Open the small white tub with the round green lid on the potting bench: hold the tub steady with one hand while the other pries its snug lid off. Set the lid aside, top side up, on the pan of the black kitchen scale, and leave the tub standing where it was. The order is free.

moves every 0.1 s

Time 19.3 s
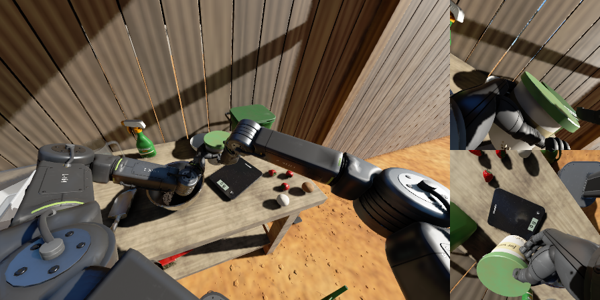C541 R502591357463530588506595470031t512518605i518561605m503561605r490562602l477563592e574558280 L493603369583512554555500416081t514508603i518409602m503411606r490412603l476414587e406568311

R497499509
hold
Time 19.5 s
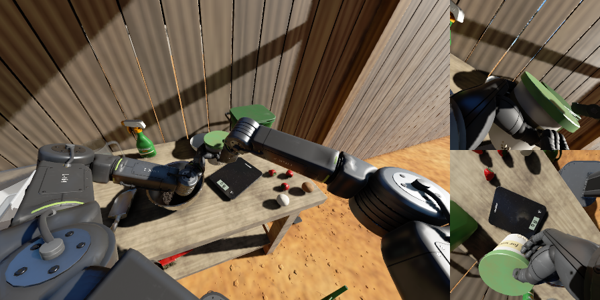C541 R502591359463530588506595470031t512518605i518561605m503561605r490562602l477563592e572558281 L493603369583512554555500416081t514508603i518409602m503411606r490412603l476414587e406568311

hold
hold
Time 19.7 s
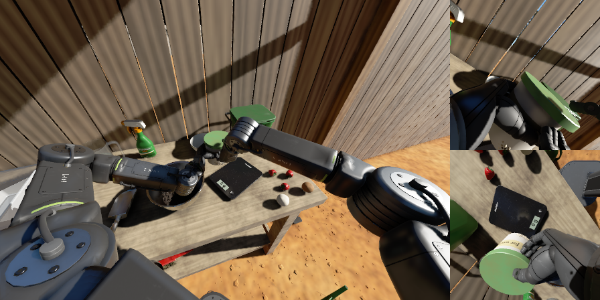C541 R502592359463530588506595470031t512518605i518561605m503561605r490562602l477563592e571558281 L493603369583512554555500416081t514508603i518409602m503411606r490412603l476414587e406568311

hold
R500499499t500503500i500497500m500498500r500497500l500497500
R500499500t500506500i500495500m500495500r500495500l500495500
Ri500495500r500495500l500495500
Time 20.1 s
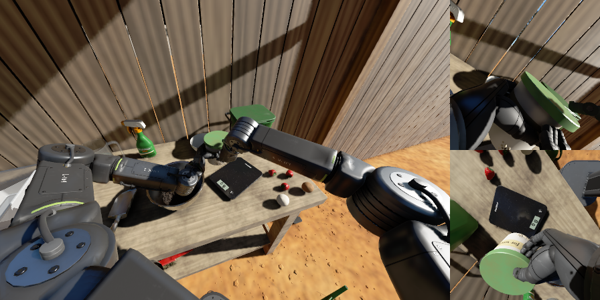C541 R501592359463530588506595470026t513520605i518559605m503560605r490559602l477561592e571558281 L493603369583512554555500416081t514508603i518409602m503411606r490412603l476414587e406568311

Rt500505500i500495500m500495500r500495500l500495500
R500497499t500504500i500495500m500495500r500495500l500495500
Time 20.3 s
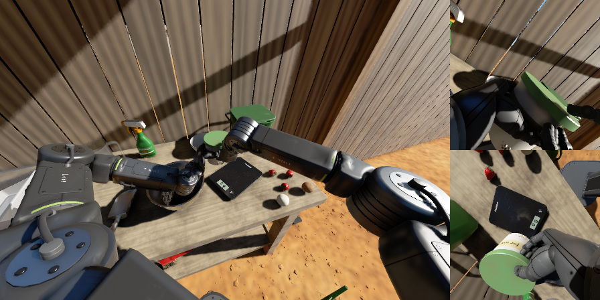C541 R501592359463530588506595470021t513524605i518556605m503558605r490556602l477558592e571558281 L493603369583512554555500416081t515508604i518409602m503411606r490412603l476414587e406568311

R501496498t500504500i500495500m500495500r500495500l500495500
R501495497t500505500i500495500m500494500r500495500l500495500
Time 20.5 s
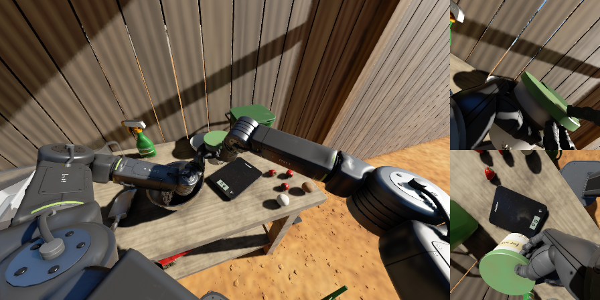C541 R501591359463530588506595470017t513526605i518552605m503557606r490553602l477554592e571558281 L493603369583512554555500416081t515508604i517409602m503411606r490412603l476414587e406568311

R501494496t500505500i500495500m500494500r500495500l500495500
R501494496t500505500i500495500m500494500r500494500l500495500
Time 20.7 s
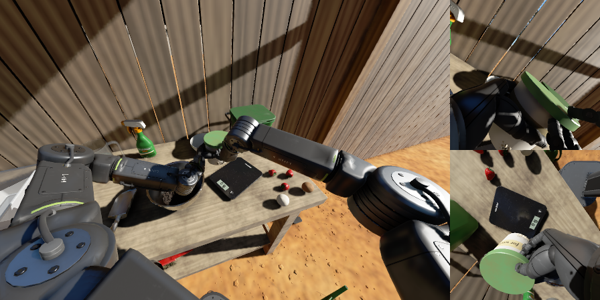C541 R502591359463530588506595470012t513528605i518550606m503554606r490551603l477551592e572558281 L493603369583512554555500416081t515508604i517409602m503411606r490412603l476414587e406568311

R501494496t500500499i500499499m500493499r500499499l500495500
R502494496t500500499i500499499m500493499l500495500
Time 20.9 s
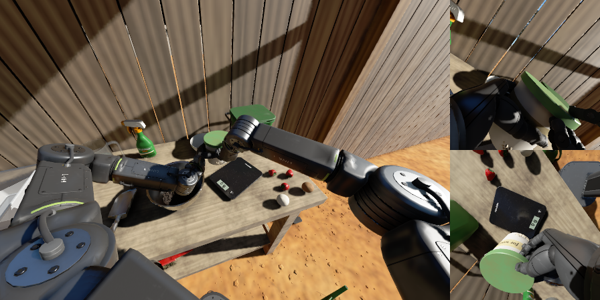C541 R502590359463530588506595470009t513528605i518550606m503551606r489551603l477548592e572557281 L493603369583512554555500416081t517508604i517409602m503411606r490413603l476414587e406568311

R502493496m500496499l500496500
R502493496t501517495i499489497m500495497r500497499 Lt491484501i501513503r501509502
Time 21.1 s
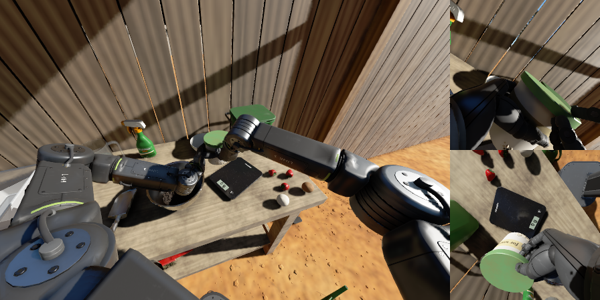C541 R502589358463530588506595470010t513528604i518551606m503550607r489552602l477545592e572557281 L493603369583512554555499416081t518509603i517409602m503411606r490413603l476414587e406568311

R502493495t503530487i499481493m501491495r501496498
R502493495t506537477i498475488m501486492r501494498
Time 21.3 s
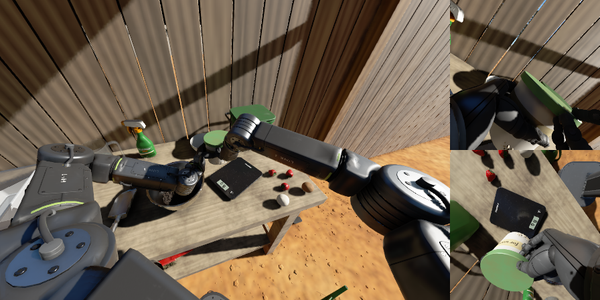C541 R502589358463530588506595470006t513533604i518551606m503552607r489552602l477544592e572557281 L493603369583512554554499416081t518509603i518409602m503412606r490414604l476414587e406567311

R502493495t505534479i498474487r501493497
Ri496473486m500484491 Lt489482501m501513501r501507501
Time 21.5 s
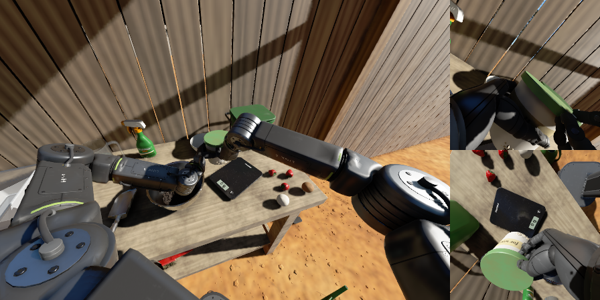C541 R502588358463530588506595470005t513534603i519552606m504552607r490551602l477544592e573556281 L494603369583512554554499416081t519510603i519410603m504412606r490414604l476414587e406567311

R501495496
Ri498472486m501483491r501495498
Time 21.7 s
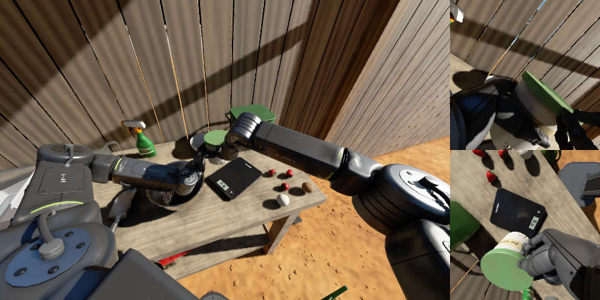C541 R502588358463530588506595470005t513534603i518552606m501552607r489551602l477544592e573556281 L494602369583512554554499416081t519510603i519410603m504412606r491414604l476414587e405567311

Lt487482501i500511503
hold
hold
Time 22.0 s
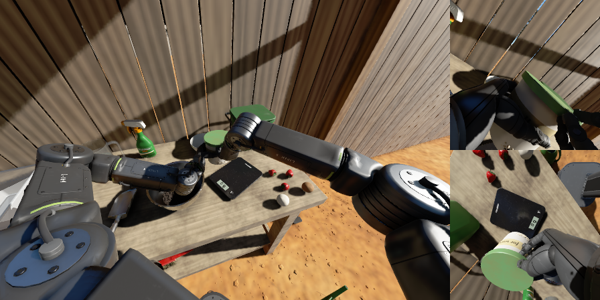C541 R502588358463530588506595470005t513534603i518552606m500552607r490551602l477544592e573556281 L493602369584512554554499416081t519510603i519411603m505413606r491414603l476414587e405567311

Lt486476501i500515503m501515501r500508501
Lt486474501
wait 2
R501495496e501493500 Li500515503r501508501e502501502
R501493495e502488499
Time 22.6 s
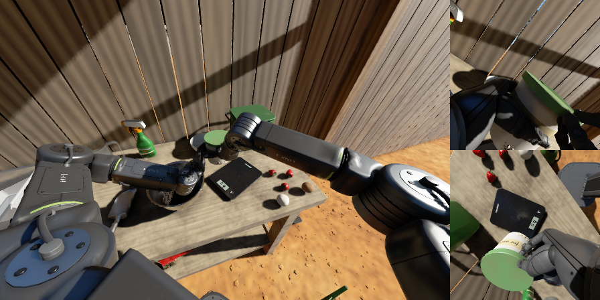C541 R502588358463530588506595470005t513534603i518552606m500552607r490551602l477544592e573556281 L493602369584512554554499416081t519510603i519411603m505413606r491415603l476414587e405567311

R501492495e502487499
R502494495r500499500e502489499
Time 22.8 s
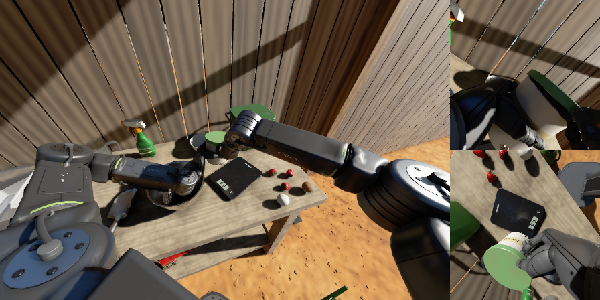C541 R502586357463529588506595471004t514534604i518551606m500550606r490547600l477544592e573553280 L493603369583512554554499416081t509509603i520411603m505412606r491412603l476414587e405567311

R501495497e499491500 L501498499501499500500t495475501i500513503m500516501r500512502
R501496497e499494500 Lt498475501
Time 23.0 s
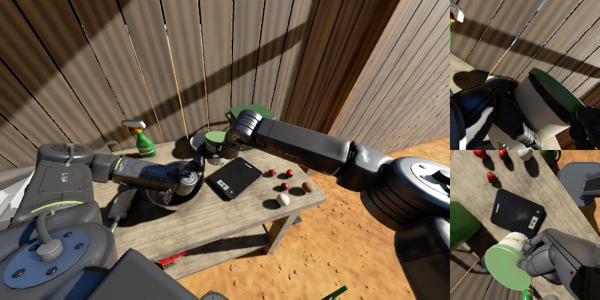C541 R502585357463529588506595471004t515534604i518551606m500550606r490547600l477544592e574552280 L493603369583512554555500416081t507509603i520411603m505412606r491412602l476414587e406567311

Re499496500
R501498497t502533479i498472485m504485492r500501501 Lt501476502i499513503
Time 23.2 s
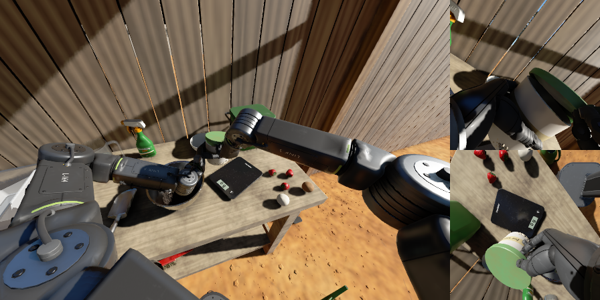C541 R503585357463529588506595471004t515534604i518551606m500550606r490547600l477544592e574550280 L493603369583512555555500416081t507509603i520411603m505412606r491412602l476414587e406567311

hold
Lt502476502i498513503m499516501r499513503
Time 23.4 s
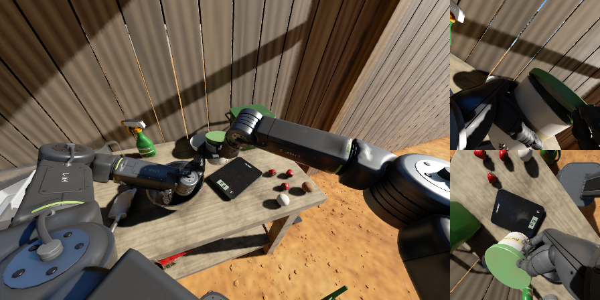C541 R503585357463529588506595471004t514534604i518551606m500550606r490547600l477544592e574550280 L493603369583512555555500416081t508509603i520411603m505412606r491412603l476414587e406567311

Lt503476502
hold
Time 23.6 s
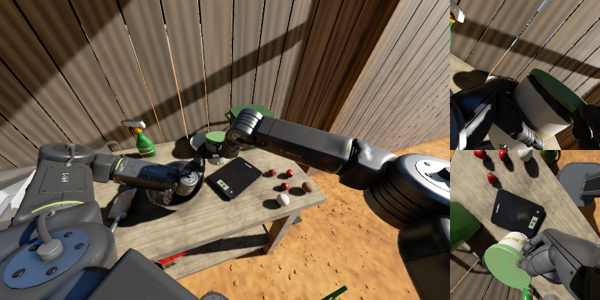C541 R503585357463529588506595471004t514534604i518550606m500550606r490547601l477544592e574550280 L493603369583512555555500416081t510510603i519411603m504412606r490413603l476414587e406567311

R500497499t500529483i498476489m504486493r500502501 Lt502475502r500511502
R499493502t499526486i498478490m504487493
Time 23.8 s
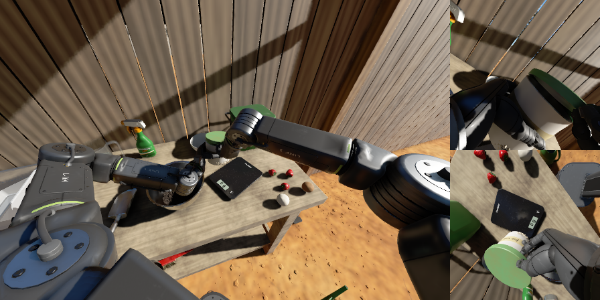C541 R503585357463529588506595471004t514533604i518550606m501550606r490548601l477544592e574550280 L493603369583512555555500416081t512510603i518411603m504412606r490413603l476414587e406567311

R498487504501500500500t499524488i498479491m503488494r500502502
R498480505504500501500t499522489i498481491m501491495r500502502
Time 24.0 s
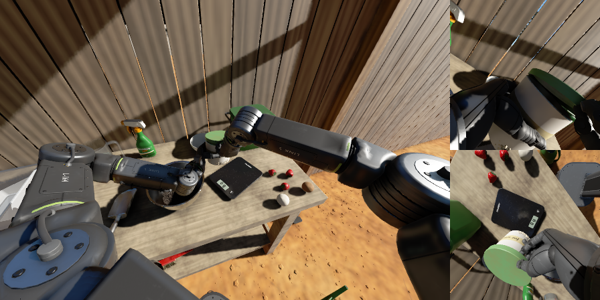C541 R502583358463529588506595471004t513533604i520549606m504550606r490549601l477544592e573549280 L493603369583512555555500417081t513510603i518410603m503412606r489413603l476414587e406567311

R499475502509500501500t499522490i497481492m500492496
R501472496515501502500t500522490i496483492m500493496
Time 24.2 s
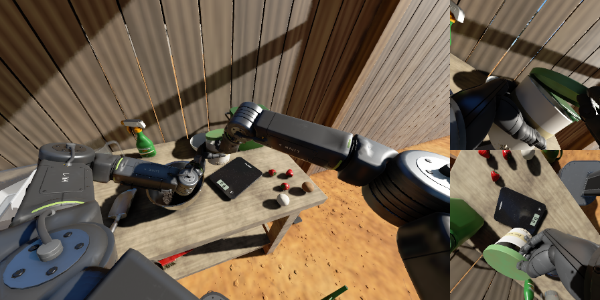C541 R502580359463526589505596474001t511533603i519546605m504549605r490550602l477544592e573548280 L493603369583512555555500417081t513510603i518410603m503412606r489413603l476414587e406567311

R503473491518501503500t501519491i498487494m500494497r500497499l500499500
R504476489518501503500t505518492i500490496m500497499r500493498
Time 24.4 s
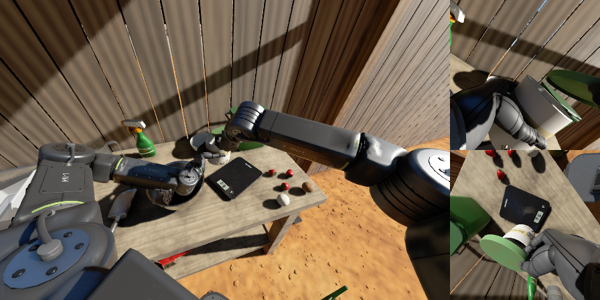C541 R502575358463517591504598483000t509534603i516544604m504547604r489552603l477544592e576547279 L493603369583512555555500417081t514510603i518410603m503412606r489413603l476414587e406567311

R503481491514500503500i500491496
Ri499490496m500498499
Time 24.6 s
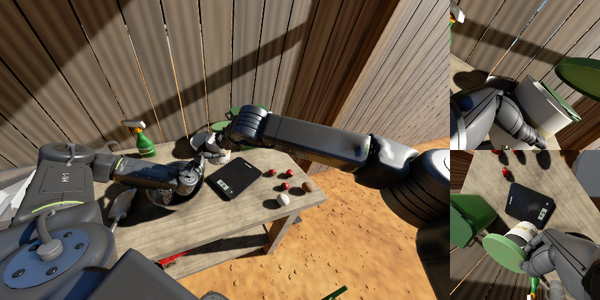C541 R503571357463508593502600492000t510534603i517545604m504546605r489550603l477543592e578546278 L493603369583512555555500417081t514510603i518410603m503412606r489413603l476414587e406567312

hold
R500498498502500500500t504518493
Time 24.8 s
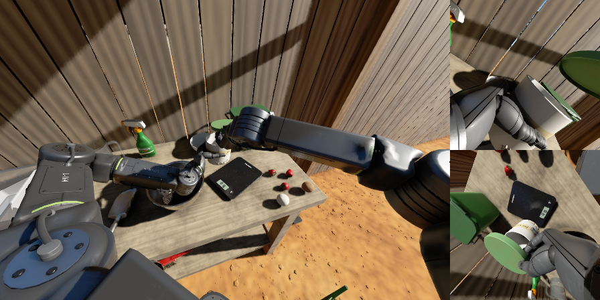C541 R503570356463505593501600495000t510534603i517545605m504546605r488550603l477543592e579546278 L493603369583512555555500417081t514510603i518410603m503412606r489413603l476414587e406567312

R500499498501500500500
hold
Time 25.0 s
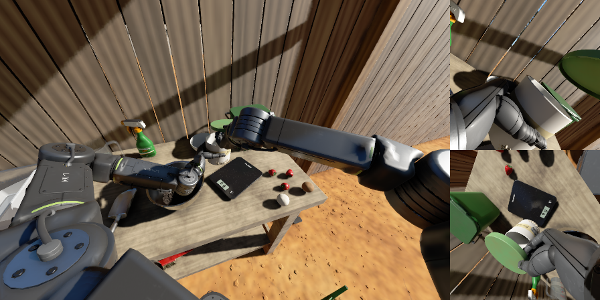C541 R503570356463505593502600495000t511534604i517545605m504546605r488550603l477543592e579546278 L493603369583512555555500417081t514510603i518410603m503412606r489413603l476414587e406567311

R501500498 L498499499500501500500
R503503498499500500500t504518492m499499500r501495498 L486499503500503500500
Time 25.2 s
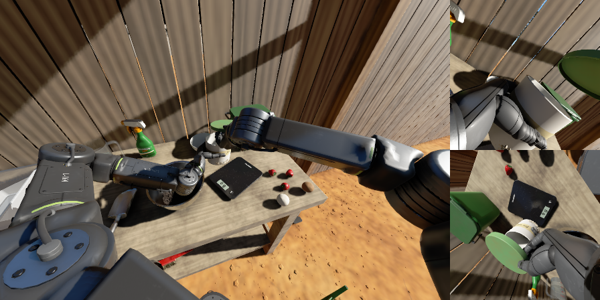C541 R503570356463505593501600495000t511534604i517546605m504546605r488550603l477543592e579546278 L493603369583512555555500416081t514510603i518410603m503412606r489413603l476414587e406567311

R505508499499500499500 L471499508500507500500
R507513499498500499500 L456498514500510500500
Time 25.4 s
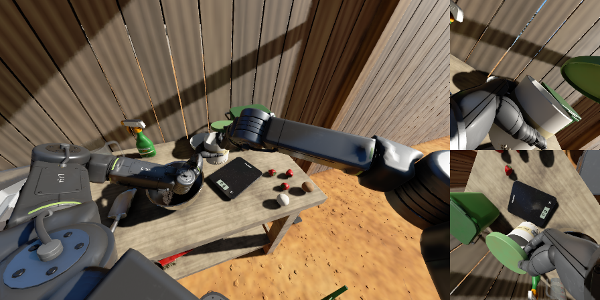C541 R503571356463505593502600495000t511534604i517546605m504547605r489549603l477543592e579547278 L490603370584512552553500415081t514510603i518410603m503412606r489413603l476414587e403566309

R508518499497500498500 L446498517501513500500
R511524499496500498500 L440498519501514500500
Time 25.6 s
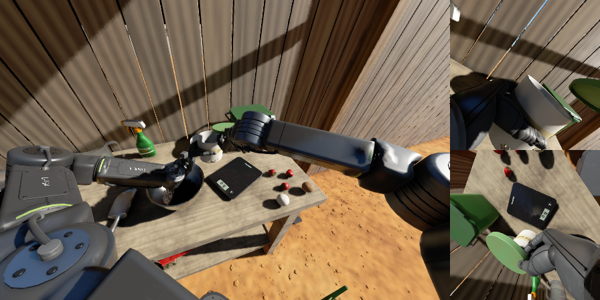C541 R504574356463507593503600494000t511534604i517546605m504547605r489549603l477543592e580548278 L482602373588511547547500412081t514510603i518410603m503412606r489413603l476414587e398563303

R515531500495499498500 L438500519500515501500
R519538501494499498500t505518492 L437500520500514501500
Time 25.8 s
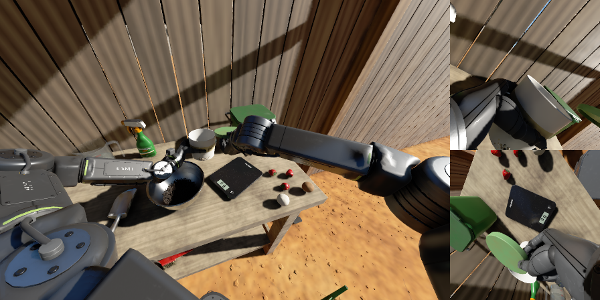C541 R506578357463510592504600491000t511534604i517546605m504547605r489549603l477543592e581550278 L473602376591510539539501408081t514510603i518410603m503412606r489413603l476414587e394561298

R522544501493499497500 L437501520499514501500
R522550501492499497500 L437502520499514501500
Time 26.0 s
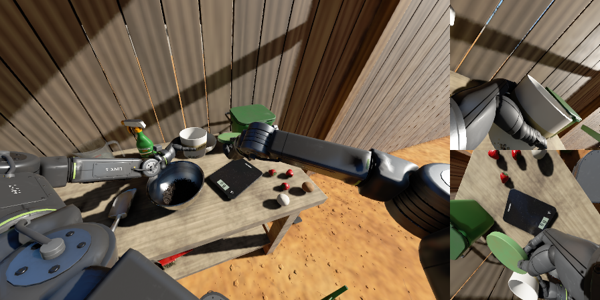C541 R510585357463514592505599487000t512534604i517546605m504546605r489549603l477543592e583553277 L463602380594511532532501405081t514510603i518410603m503412606r489413603l476414587e391559295

R521553501492500497500 L438506520499513501500
R519554501493500497500 L442515518499512501500
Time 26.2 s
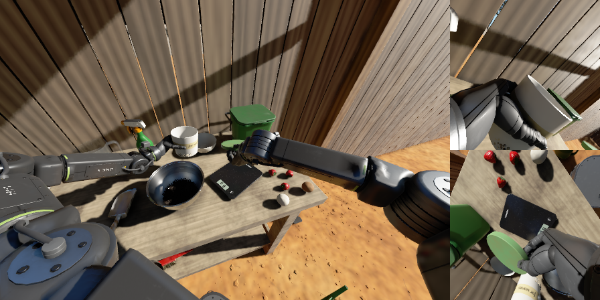C541 R513594358462518591507598483000t512534604i517546605m504546605r489549603l477543592e584557276 L453603383596511525525501403081t514510603i518410603m503412606r489413603l476414587e391559294

R515554500494500498500 L449526515499511501500
R512552500496499498500e498522499 L462537511499509501500
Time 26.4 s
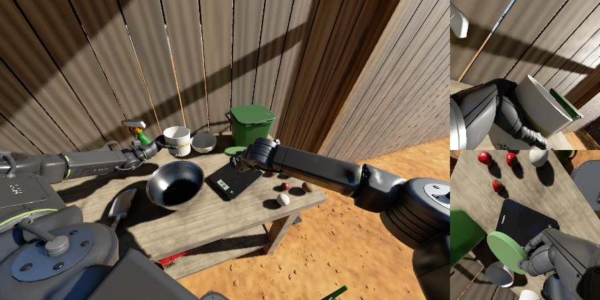C541 R516603358463522590508598480000t512534604i517546605m504546605r489549603l477543592e584561276 L444606386598512518519501402081t514510603i518410603m503412606r489413603l476414587e392560296

R508549499497500499500 L473544507
R505543499 L484544503t497475502i500515503m501516501r502510502
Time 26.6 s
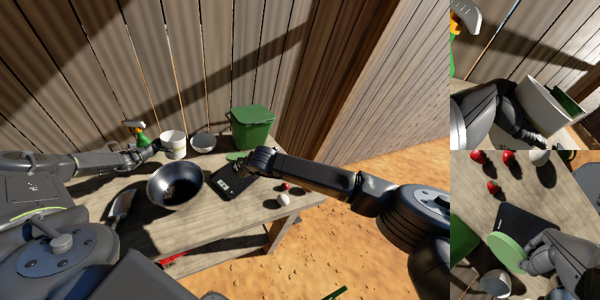C541 R517611358463524590509597478000t512534604i517546605m504546605r489549603l477543592e584564276 L438613387598512514514500401081t514510603i518410603m503412606r489413603l476414587e396564300

R502538498t505518492m500501500r501495498 L490539501500501500500
R501531498 L495533500
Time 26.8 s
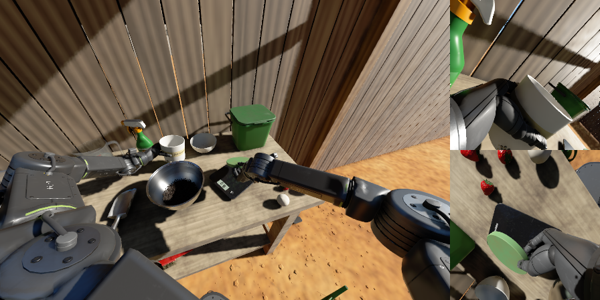C542 R518618358463525589509597477000t512534604i517546605m504546605r489549602l477543592e583568275 L436620388598512513513500401081t514510603i518410603m503412606r490413604l476414587e399568303

R501525497 L497527500e519521516
R501520498 L498522499
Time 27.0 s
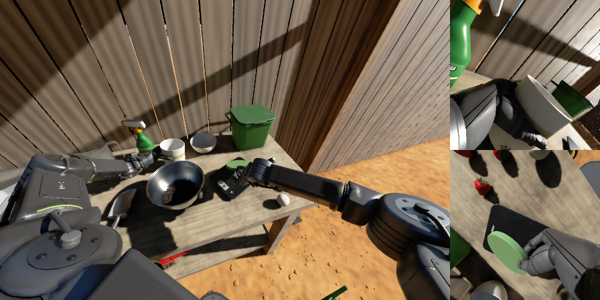C541 R518622358463525590509597477000t512534604i517546605m504547605r489549602l477543592e583571275 L435625388598512513513500401081t514510603i518411603m504412606r490413604l476414587e401571306

R501517498 L498517499
R500514498 L499513499
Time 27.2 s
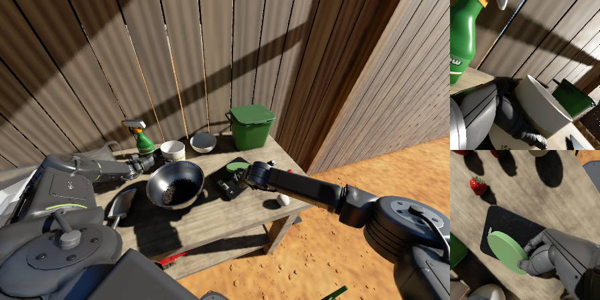C541 R518626358463525589509597477000t512534604i517546605m504547605r489548602l477543592e582573275 L435629388598512513513500401081t514510603i518411603m504412606r490413604l476414587e404574307

R500510498 L498511499
R500506498
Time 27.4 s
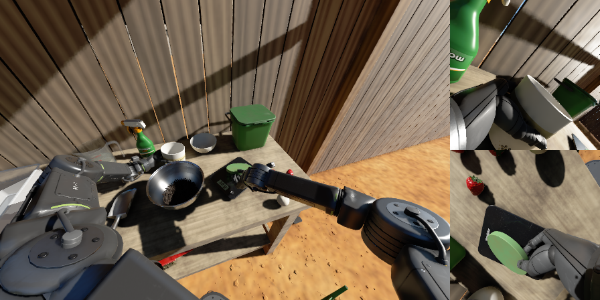C541 R518628358463525590509597477000t512534604i517546605m504547605r489548602l477543592e582574275 L435631388598512513513500401081t514510603i518411603m504412606r490413604l476414587e405575308

hold
L501500499
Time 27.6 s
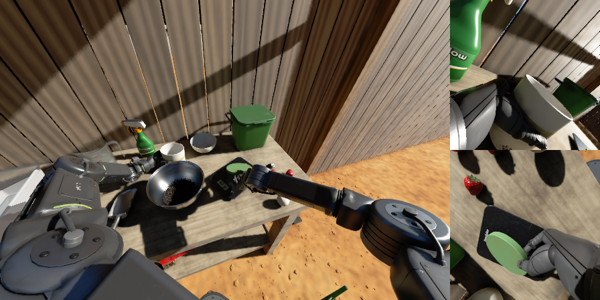C541 R518628358463525590509597477000t512534604i517546605m504548605r489548602l477543592e582574275 L434632389598512513513500401081t514510603i518411603m504412606r490413604l476414587e406576308

hold
R500500499
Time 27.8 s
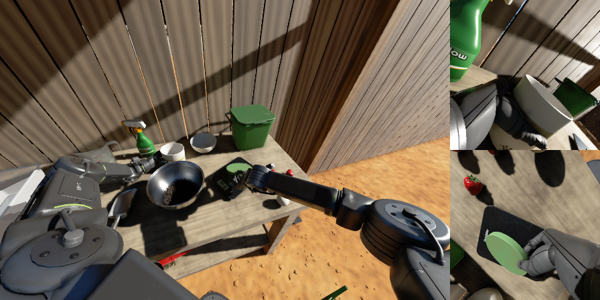C541 R518628358463525590509597477000t512534604i517546605m504548605r489548602l477543592e581574275 L434632389598512513513500401081t514510603i518411603m504412606r490413604l476414587e406577309

hold
hold
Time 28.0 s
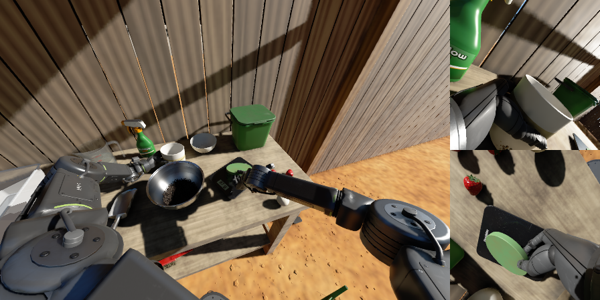C541 R518629358463525590509597477000t512534604i517546605m504548605r489549602l477543592e581575275 L434632389598512513513500401081t514510603i518411603m504412606r490413604l476414587e406577309

R500501500496499498500t504514494i500491497r501496498 Lt498481503i500511503m500512501r500507501l500501501
R500502501491500496500t501505498i500497499r500499500 Lt499494501i500504501m500504500r500502501l500500501
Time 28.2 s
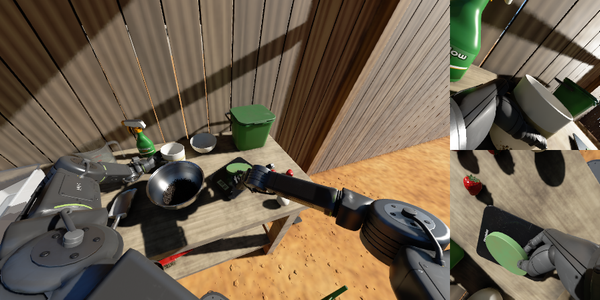C541 R518629358463525589510597476000t512534604i517546605m504548605r489549602l477543592e581574275 L435632389598512513513500401081t514510603i518411603m504412606r490413604l476414587e406577309

R500502502488500495500t500499500i500501500m500501500r500501500l500501500e484494508 Lt500501500i500499500m500499500r500499500l500499500
R499503502486500494500t500499500r500502500l500502500e480501507 Li500499499m500499499r500499499l500498499
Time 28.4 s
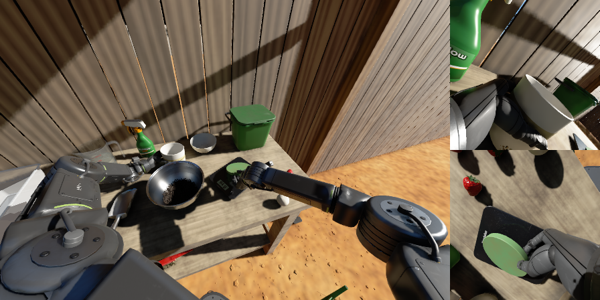C541 R518629359464532588512595470002t512533604i517547605m504548605r489549602l477543592e579573277 L435632389598512513513500401081t514512603i518409602m504411606r490412604l476415587e406577309

R498503502486500494500t501499500i500502500m500502500r500502500l500503500e478506506 Lt500501500i500499499m500499499r500499499
R498504502485500494500t501498500i500502500m500503500r500503500l500503500e474509506 Lt500499500i500498498m500498498r500498499l500497498
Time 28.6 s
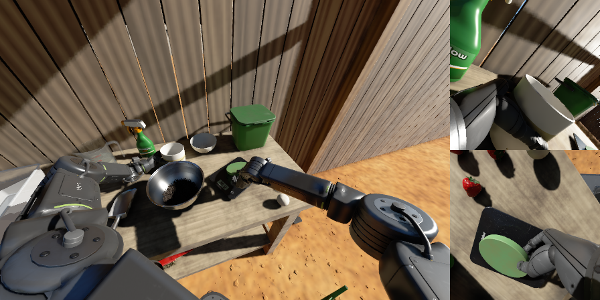C541 R518630359465540585515592463004t512532604i517548605m504549606r489550602l477545592e576574277 L435632389598512513513500401081t514515602i518408602m504410605r490411603l476413586e406577308

R498504502485500494500t501494500i500506500m500506500r500506500l500506500e471506507 Lt500502499i500494496m500494497r500494497l500494496
R498504503486500494500t500488500i500511499m500512499r500510499l499513500 Lt500509495i499486491m499487492r500488493l500490492
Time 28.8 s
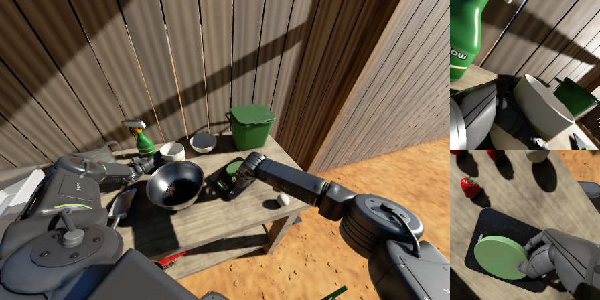C541 R517631360466548581518588456009t512530604i517550605m504552606r489553602l477548592e572575278 L435632389598512513513500401081t514515601i519406600m504407604r490409602l476411585e406576308

R498505503486500494500t500485501i500514500m500517499r500516499l499515501 Lt500516488i499484489m499485489r500482487l498485486
R498505504486500494500m500516498r501515499 Lt497515488m499487490r500487491l498488488
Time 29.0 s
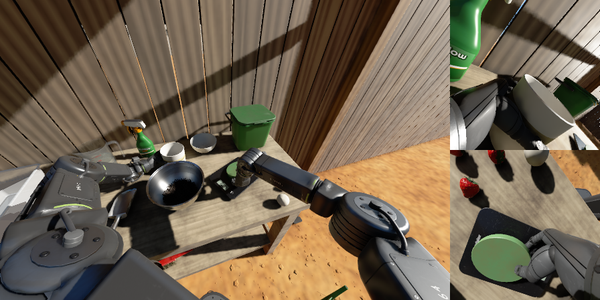C541 R517633360468555577521583449026t512521604i517558605m504561605r489561602l476557592e567575280 L435632389598512513513500401081t514522597i518395594m503398598r490399596l476404580e406576308

R498505504486500494500t500493500m500506500r501506500l501509500 Lt499509492i500495496m500491493r500491493
R498505503487500495500m500498501r501499501 Lr499495496
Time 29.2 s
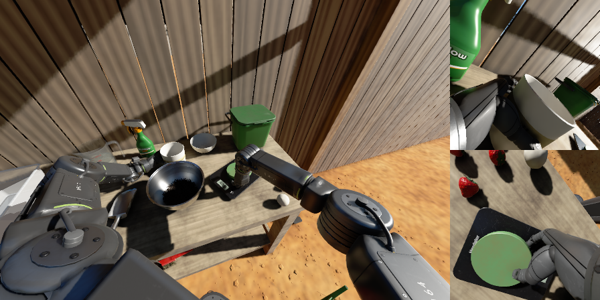C541 R517634361470562572524578443038t512516605i517563605m504568604r489569601l476563593e561574281 L435632389598512513513500401081t512530591i518390590m503391592r490392590l475398574e406576308

R499504499491500496500r500496501 L498497497t501502497l499497496
R502502494m500497501 L494494497l499497496
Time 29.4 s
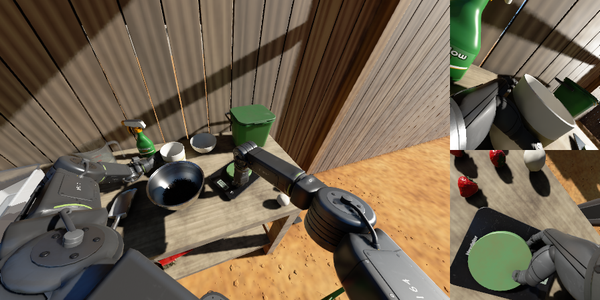C541 R516635361471568568526573437037t512515604i517564605m504564605r490566602l477566592e555574282 L435632389598512513513500401081t513531589i518390590m503389591r489389588l475397573e406576308

R504501490 L490490496
R506500486 L488486494
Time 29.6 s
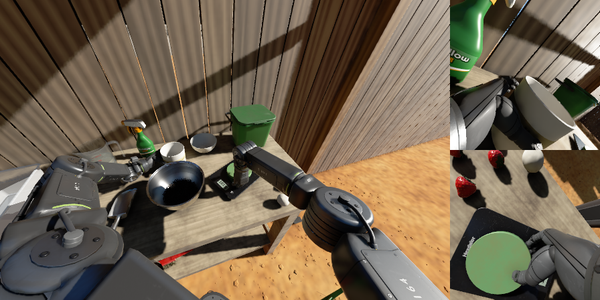C542 R517635360472569567527572436036t512515604i517564605m504562605r489565602l477566592e556574281 L433631388598512513513500401081t513531589i518390590m503389591r489389588l475397572e405576308

R507499483500500500500 L486478493
R508498481m499503500e524496498 L485469493
